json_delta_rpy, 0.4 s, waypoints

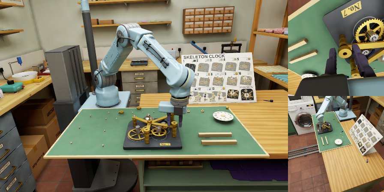R 457 -463 90, 0 0 -100, -98 22 0, 32. Base. Camera 364 -1122 482, -6 92 -38, 100 4 -5

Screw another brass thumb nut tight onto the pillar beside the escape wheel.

{"arm": {"position": {"x": -3.6, "y": 14.6, "z": 1.0}, "rotation": {"roll": 0.2, "pitch": -0.3, "yaw": 54.2}}, "base": {"forward": 0.1, "left": 0.5, "turn_left": 0.0}}
